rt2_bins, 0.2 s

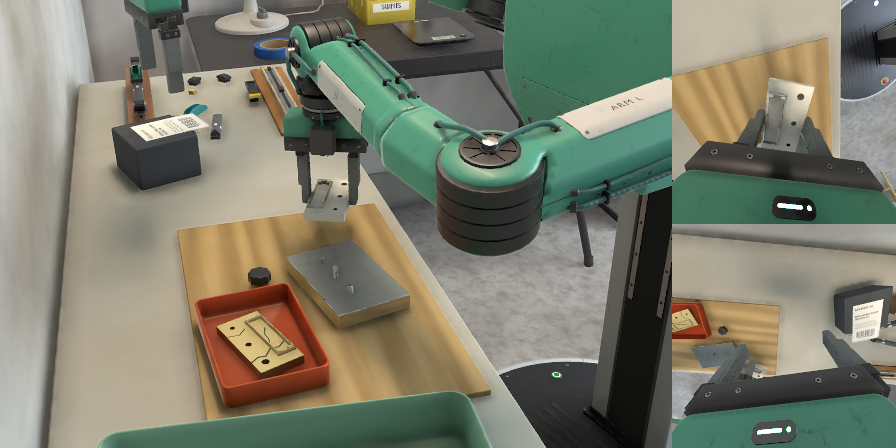R 631 -288 247, 0 0 -100, 0 -100 0, 110. L 458 -134 80, 0 1 -100, -80 61 1, 55. Camera 940 818 604, -40 -78 -47, -88 47 -3

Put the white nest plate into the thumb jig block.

0 128 128 128 128 128 128 0 133 141 128 128 128 63 156
